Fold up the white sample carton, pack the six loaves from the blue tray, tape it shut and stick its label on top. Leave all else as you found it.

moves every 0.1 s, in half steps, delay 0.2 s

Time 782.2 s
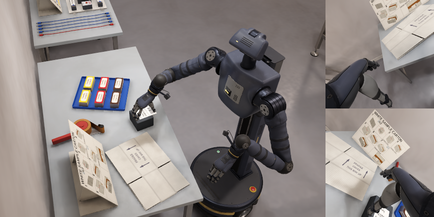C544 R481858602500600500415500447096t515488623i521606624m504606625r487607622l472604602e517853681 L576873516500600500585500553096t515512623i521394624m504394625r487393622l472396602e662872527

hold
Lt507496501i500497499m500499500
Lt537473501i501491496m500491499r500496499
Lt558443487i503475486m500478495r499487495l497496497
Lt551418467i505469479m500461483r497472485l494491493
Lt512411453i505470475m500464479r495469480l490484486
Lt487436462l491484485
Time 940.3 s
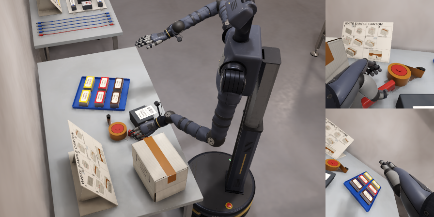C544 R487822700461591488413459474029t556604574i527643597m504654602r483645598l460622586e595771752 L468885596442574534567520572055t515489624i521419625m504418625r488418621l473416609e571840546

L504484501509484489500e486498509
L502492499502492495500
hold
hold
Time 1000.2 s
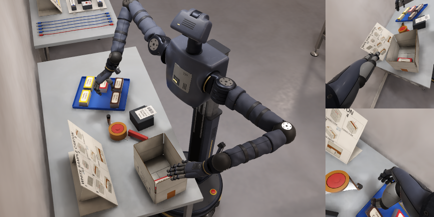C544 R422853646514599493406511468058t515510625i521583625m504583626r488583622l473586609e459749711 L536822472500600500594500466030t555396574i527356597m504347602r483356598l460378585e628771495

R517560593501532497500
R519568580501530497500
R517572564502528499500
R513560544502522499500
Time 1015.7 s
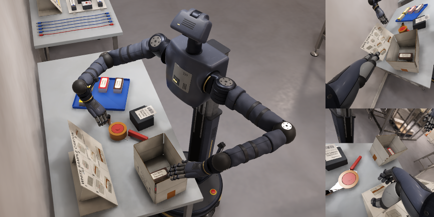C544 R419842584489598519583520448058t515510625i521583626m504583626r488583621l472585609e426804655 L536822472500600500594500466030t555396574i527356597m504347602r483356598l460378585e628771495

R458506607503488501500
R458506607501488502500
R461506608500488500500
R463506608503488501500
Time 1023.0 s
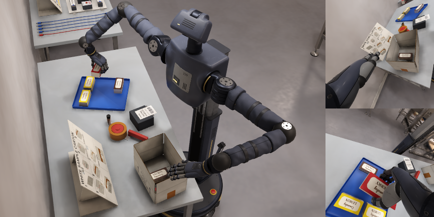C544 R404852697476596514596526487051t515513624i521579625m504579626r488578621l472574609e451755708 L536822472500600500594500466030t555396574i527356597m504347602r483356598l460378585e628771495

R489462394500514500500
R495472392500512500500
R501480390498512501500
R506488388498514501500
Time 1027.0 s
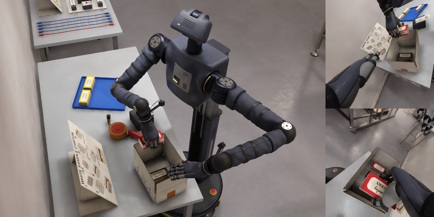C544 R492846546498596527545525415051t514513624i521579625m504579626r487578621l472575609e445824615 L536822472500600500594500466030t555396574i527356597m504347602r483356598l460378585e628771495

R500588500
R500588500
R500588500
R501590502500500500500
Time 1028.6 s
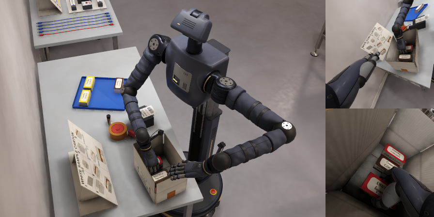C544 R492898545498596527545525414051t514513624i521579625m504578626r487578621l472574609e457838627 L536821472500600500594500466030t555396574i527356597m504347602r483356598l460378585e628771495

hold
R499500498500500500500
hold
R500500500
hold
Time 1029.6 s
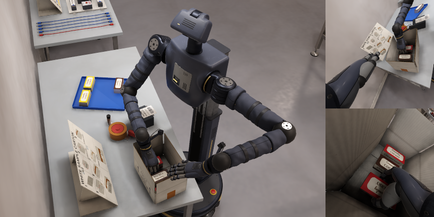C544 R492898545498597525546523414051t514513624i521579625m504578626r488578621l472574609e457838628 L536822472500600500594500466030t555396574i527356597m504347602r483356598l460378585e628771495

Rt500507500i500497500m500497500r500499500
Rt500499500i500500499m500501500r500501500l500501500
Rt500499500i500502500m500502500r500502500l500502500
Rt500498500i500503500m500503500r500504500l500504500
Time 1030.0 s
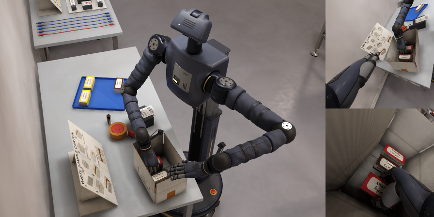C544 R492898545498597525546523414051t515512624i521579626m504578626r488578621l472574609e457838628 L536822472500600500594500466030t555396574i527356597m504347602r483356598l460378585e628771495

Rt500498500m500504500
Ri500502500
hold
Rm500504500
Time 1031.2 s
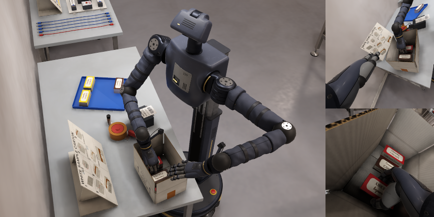C544 R492895545498596527546525415060t515509624i521583625m504585625r487582621l472578609e456838627 L536822472500600500594500466030t555396574i527356597m504347602r483356598l460378585e628771495

R498412501m500498500
R498400501t500501500r500501500
R500394500t500501500
R500392500m500499500
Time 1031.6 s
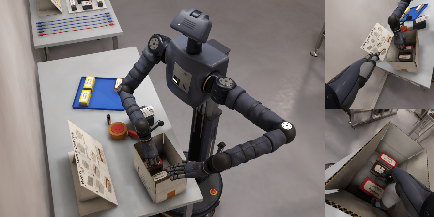C544 R492878546498596527546525415059t515510624i521583625m504584625r487582621l472585609e452835626 L536822472500600500594500466030t555396574i527356597m504347602r483356598l460378585e628771495

R498394501500502500500
R492398501500506500500
R471414501500518500500
R446434504497532499500
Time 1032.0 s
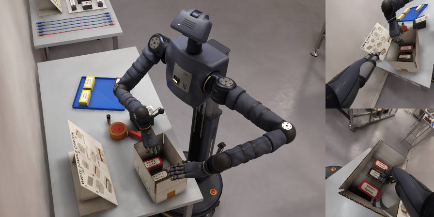C544 R492858546498596527545525414058t515510624i521583625m504583625r487583621l472585609e448829621 L536822472500600500594500466030t555396574i527356597m504347602r483356598l460378585e628771495

R422458507495542498500
R401476515495548498500
R391488522496548499500
R389492527496544499500
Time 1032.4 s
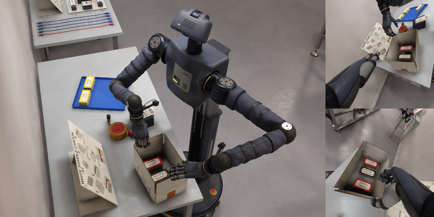C544 R479843546505597524522522405058t515510624i521583625m504583625r487583621l472585609e442825622 L536822472500600500594500466030t555396574i527356597m504347602r483356598l460378585e628771495

R389494534496540499500
R391494539496538501500
R395494546496538501500
R400492553494536502500
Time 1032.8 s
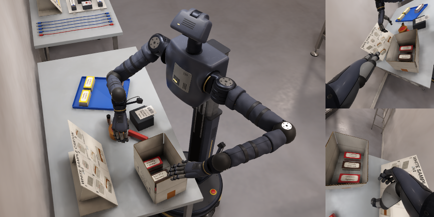C544 R456841553513598517491519402058t515510624i521583625m504583625r487583621l472585609e437823637 L536822472500600500594500466030t555396574i527356597m504347602r483356598l460378585e628771495

R402490559495534504500
R406490564497532503500
R407490568498532501500
R410490571496532501500
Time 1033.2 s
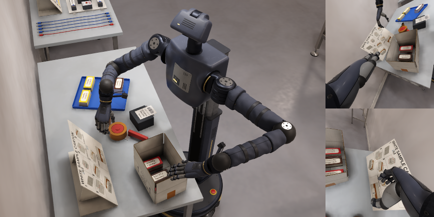C544 R435839564515598510465515407058t515510624i521583625m504583625r487583621l472585609e435819654 L536822472500600500594500466030t555396574i527356597m504347602r483356598l460378585e628771495

R416490575497532503500
R420490582497530503500
R423490585497530503500
R427490588499530503500
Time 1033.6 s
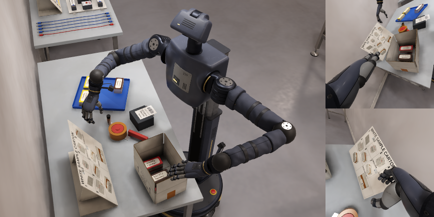C544 R418837577516599505447513416058t515510624i521583625m504583625r487583621l472585609e436813670 L536822472500600500594500466030t555396574i527356597m504347602r483356598l460378585e628771495

R429490590499530503500
R434490590497530503500
R439492595497530503500
R447492598499528503500
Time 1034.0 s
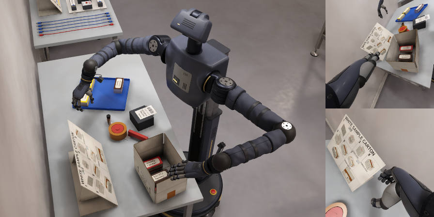C544 R402835596515599499429510430058t515510624i521583625m504583625r487583621l472585609e439804687 L536822472500600500594500466030t555396574i527356597m504347602r483356598l460378585e628771495

R454492594499526503500e528428558
R459492584499524504500e532478538
R462494581501524502500e539524527
R463494589501526502500
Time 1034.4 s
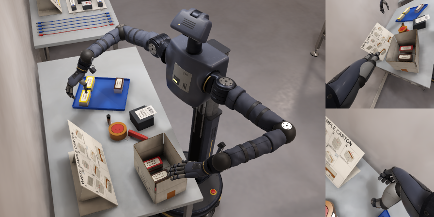C544 R389833618511599494415507448058t515510624i521583625m504583625r487583621l472585609e445789701 L536822472500600500594500466030t555396574i527356597m504347602r483356598l460378585e628771495

R461492602499528504500
R466494611499532504500
R471494613501534502500
R476496610501536504500
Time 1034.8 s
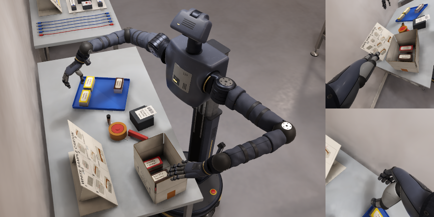C544 R381831637507599491406503465058t515510624i521583625m504583625r487583621l472585609e454797706 L536822472500600500594500466030t555396574i527356597m504347602r483356598l460378585e628771495

R479496600501538504500
R486498577501532502500
R490498552501524502500
R496500527503514501500
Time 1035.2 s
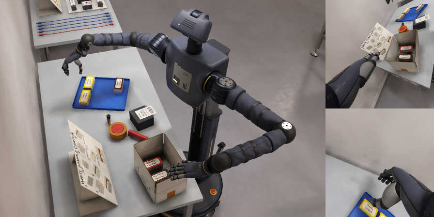C544 R375829659502599489400501491058t515510624i521583625m504583625r487583621l472585609e463805708 L536822472500600500594500466030t555396574i527356597m504347602r483356598l460378585e628771495

R499502509
hold
hold
B500500499
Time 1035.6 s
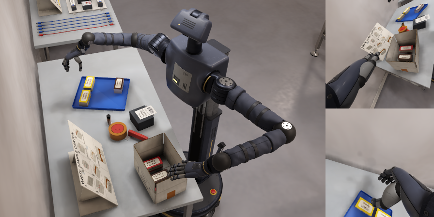C544 R374829664500599490400500500058t515510624i521583625m504583625r487583621l472585609e465807708 L536822472500600500594500466030t555396574i527356597m504347602r483356598l460378585e628771495

B500500491
B500500479
R501500502 B500500471
B500500475
hold
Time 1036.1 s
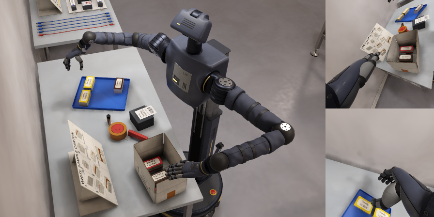C544 R376829669500600490400500502058t515510624i521583625m504583625r487583621l472585609e467807710 L532822472500600500593500463030t555396574i527356597m504347602r483356598l460378585e625771493

hold
hold
hold
hold
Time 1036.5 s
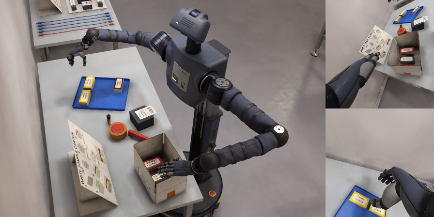C544 R379829677499599490400500507058t515510624i521583625m504583625r487583621l472585609e472807714 L525821474500600500591500459030t555396574i527356597m504347602r483356598l460378585e619771490

hold
hold
hold
hold
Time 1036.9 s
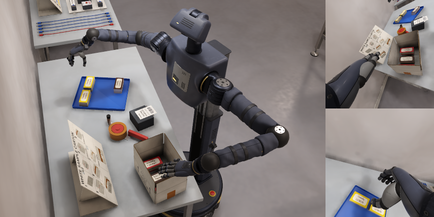C544 R379829677499599490400500506058t515510624i521583625m504583625r487583621l472585609e472807714 L526822473500600500591500459030t555396574i527356597m504347602r483356598l460378585e620771490

R500512500
R500530500
R500556500
R500576500
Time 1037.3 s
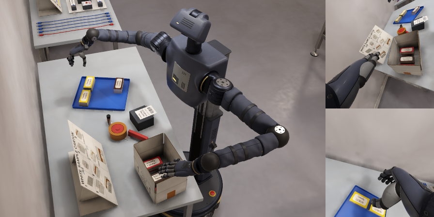C544 R379830677499599490400500506058t515510624i521583625m504583625r487583621l472585609e472807714 L526822473500600500591500459030t555396574i527356597m504347602r483356598l460378585e620771490

R500590500
R500596500
R502600499
R502600499e514528487
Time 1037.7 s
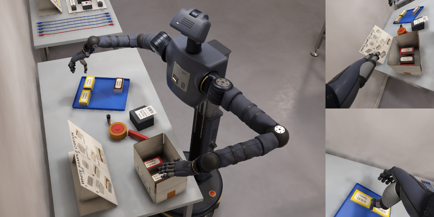C544 R378845677500600490400500506058t515510624i521583625m504583625r487583621l472585609e476812712 L526822474500600500591500459030t555396574i527356597m504347602r483356598l460378585e620771490

R500594500
R500584500
R500562500
R500540500
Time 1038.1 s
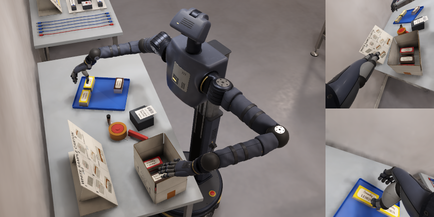C544 R379864676500599490400500506058t515510624i521583625m504583625r487583621l472585609e478818709 L526822473500600500591500459030t555396574i527356597m504347602r483356598l460378585e620771490

R500518500
hold
R500500500
hold
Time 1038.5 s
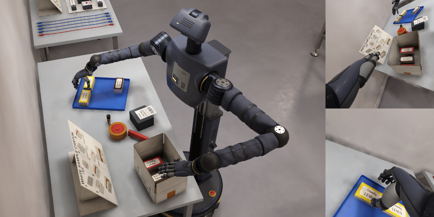C544 R379876676500599490400500506058t515510624i521583625m504583625r487583621l472585609e479822706 L526822473500600500591500459030t555396574i527356597m504347602r483356598l460378585e620771490

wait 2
R500508500t500495500i500506500m500505500r500506500l500505500
R502522499
R503538501
R503548501500498500500m500502500l500501500
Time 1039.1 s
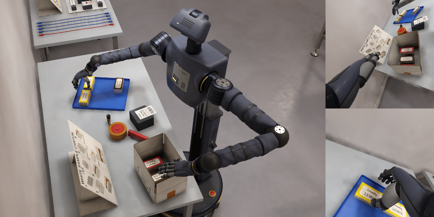C544 R378876676499599490400500506059t515510624i521584625m504584625r487584621l472586609e479822706 L526822473500600500591500459030t555396574i527356597m504347602r483356598l460378585e620771490

R502552499
R502550499
R502544499
R500538500
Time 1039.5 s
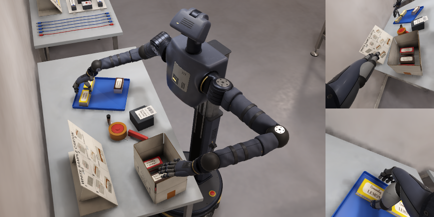C544 R379887676500599490400500506068t515505624i521588625m504588625r487589621l472590609e479825704 L526822473500600500591500459030t555396574i527356597m504347602r483356598l460378585e620771490

R500532500
R501530502
R500524500
R500518500
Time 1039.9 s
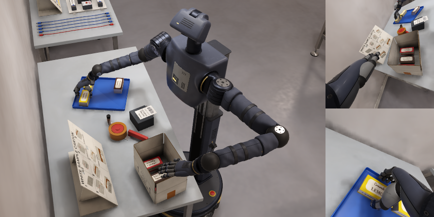C544 R379894676500599490400500505068t515505624i521588625m504588625r487589621l472591609e479828700 L526822473500600500591500459030t555396574i527356597m504347602r483356598l460378585e620771490

hold
hold
hold
Rt500508500i500492500m500492500r500491500l500491500
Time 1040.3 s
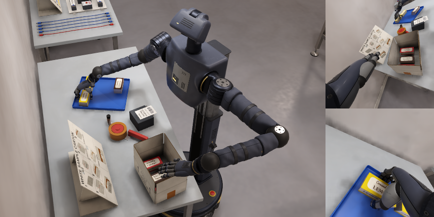C544 R379898676500599490400500505068t515505624i521588625m504588625r487589621l472591609e479829699 L526822473500600500591500459030t555396574i527356597m504347602r483356598l460378585e620771490

Rt500512500i500488500m500488500r500488500l500488500
Rt500512500i500488500m500488500r500488500l500488500
Rt500511500i500488500m500488500r500488500l500490500
Rt500502500i500499500m500501500r500500501l500498500
Rt500509499i500499499m500501499r501500500
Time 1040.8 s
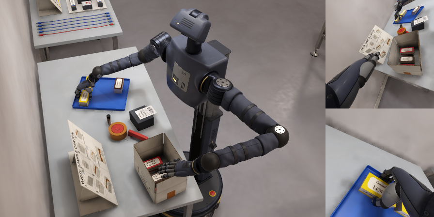C544 R379898676500599490400500506051t515513625i521579626m504579626r487579621l472579609e479829699 L526822473500600500591500459030t555396574i527356597m504347602r483356598l460378585e620771490

Rt500516498i500497499m500501499r500499500l500503500
Rm500498499r500498499l500501500
Rt500516498i500491499m500494499l500499500
Rt499515498i500490499
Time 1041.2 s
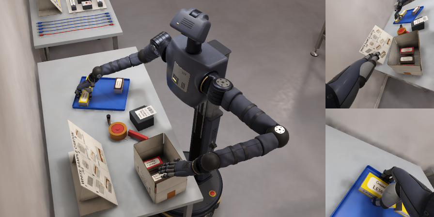C544 R379898676500599490400500506050t516514625i521579625m504579625r488578622l472577609e479829699 L526822473500600500591500459030t555396574i527356597m504347602r483356598l460378585e620771490

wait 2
R500492500
R500482500
R500464500
R500448500
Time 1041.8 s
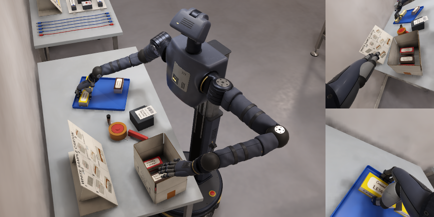C544 R379898676500599490400500506049t516514625i521578625m504578625r487578622l472577609e479829699 L526822473500600500591500459030t555396574i527356597m504347602r483356598l460378585e620771490

R500430500
R499416498
R499406492500496500500
R500404481500492500500
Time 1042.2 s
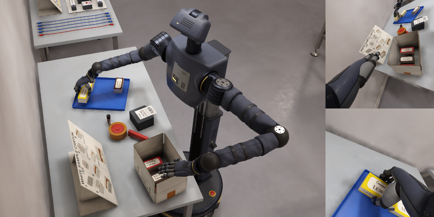C544 R379889676499599490400500506049t516514625i521578625m504578625r487578622l472577609e480826703 L526822473500600500591500459030t555396574i527356597m504347602r483356598l460378585e620771490

R499402465500486500500e479458526
R498404452499480498500
R498412439499476498500
R498422427500476500500
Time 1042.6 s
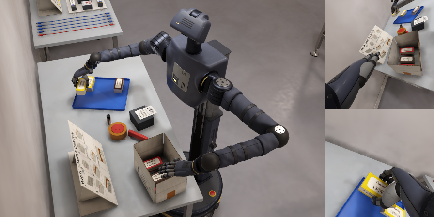C544 R379867672499599490400499500049t515514625i521578625m504578625r487578622l472577609e478818709 L526822474500600500591500459030t555396574i527356597m504347602r483356598l460378585e620771490

R502436413500476500500
R505448403498476501500
R508458398497476499500t498515497i500492499l501499500
R509462396500476500500
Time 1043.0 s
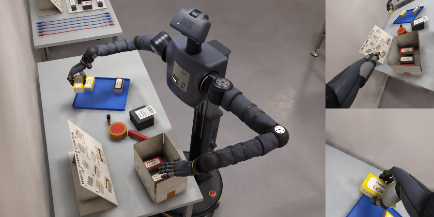C544 R379852660501600490401500485049t515514625i521578625m504578625r487578622l472577609e469811710 L526822474500600500591500459030t555396574i527356597m504347602r483356598l460378585e620771490

R515468394500476500500
R518476392498476501500
R525486392498476501500
R531492392500476500500
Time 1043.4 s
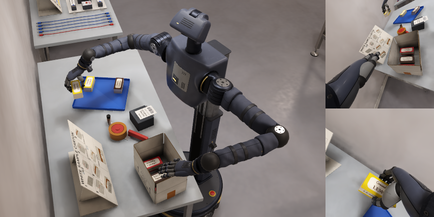C544 R381843635503600491406500466049t515514624i521578625m504578625r487578622l473577609e458808705 L526822473500600500591500459030t555396574i527356597m504347602r483356598l460378585e620771490

R533496392500478500500
R533496392497478499500
R536496395497476499500
R540496395498476501500
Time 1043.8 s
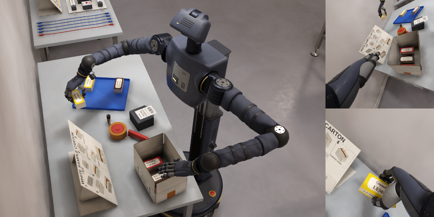C544 R387841612505600492413500450049t514514624i521578625m504578625r487578622l473577609e449812693 L526822474500600500591500459030t555396574i527356597m504347602r483356598l460378585e620771490

R548498399500476500500
R553498402500476500500t500516498l499499500
R558498404498476501500
R563500405498476501500
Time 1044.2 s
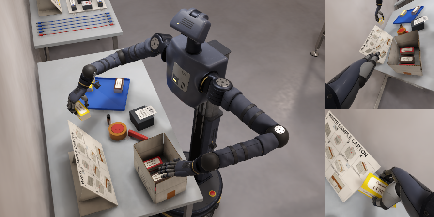C544 R394840592507599492422500437049t514514624i521578625m504578625r487578622l473577609e444818678 L526822473500600500591500459030t555396574i527356597m504347602r483356598l460378585e620771490

R563500407500478500500
R564498409500478500500
R566498410500476500500
R572500414500474500500
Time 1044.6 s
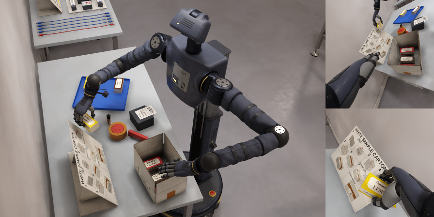C544 R408840569508599494436500423049t515514624i521578625m504578625r487578622l472577609e441823662 L526822473500600500591500459030t555396574i527356597m504347602r483356598l460378585e620771490

R579502422498474501500
R583500427497476499500
R586500429499476498500
R588500430500474500500
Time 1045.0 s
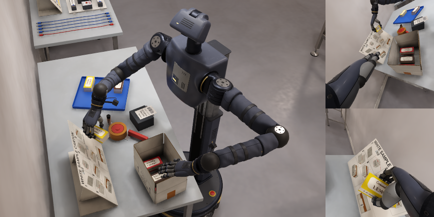C544 R424841551509600495451500413049t515514624i521578625m504578625r487578622l472577609e442825647 L526822473500600500591500459030t555396574i527356597m504347602r483356598l460378585e620771490

R591502433500474500500
R592502435500474500500
R595502442498472501500
R599502449498470501500
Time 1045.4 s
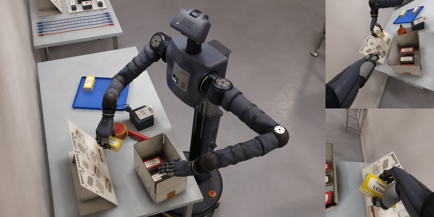C544 R442841536510599497468500405049t515514624i521578625m504578625r487578622l472577609e444827633 L526822473500600500591500459030t555396574i527356597m504347602r483356598l460378585e620771490

R602502457500470500500
R604502458499470498500
R605502462499470498500
R607500468500468500500
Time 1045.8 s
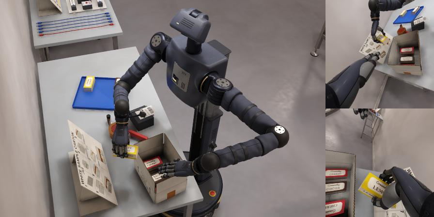C544 R463842524510600499489500401049t515514624i521578625m504578625r487578622l472577609e449827621 L526822473500600500591500459030t555396574i527356597m504347602r483356598l460378585e620771490

R610498475500464500500
R608498482499462498500
R601498487497460499500e504474461
R590498491498460501500e479452463
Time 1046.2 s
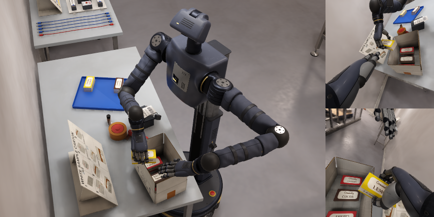C544 R486842517510599502514501401049t515514624i521578625m504578625r487578622l472577609e456827610 L526822473500600500591500459030t555396574i527356597m504347602r483356598l460378585e620771490

R564498495500468500500e475450469
R538498500499478498500e480464479
R517498501499488498500e489480491
hold
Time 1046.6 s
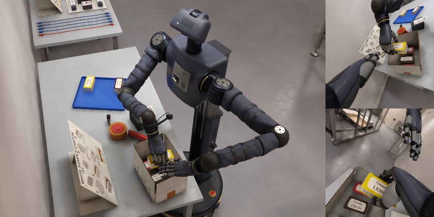C544 R505842515509600504540500408049t515514624i521578625m504578625r487578622l472577609e455819601 L526822473500600500591500459030t555396574i527356597m504347602r483356598l460378585e620771490

R501498502
hold
hold
hold
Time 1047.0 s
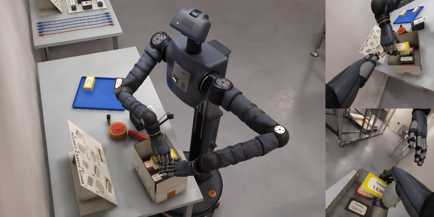C544 R507842515509599504545500411049t515514624i521578625m504578625r487578622l472577609e453817600 L526822473500600500591500459030t555396574i527356597m504347602r483356598l460378585e620771490

R498516501t501516498i499492499m501496499l501498500e491494503
R499536503e485492507
R499560503500502500500e494508515
R501576502
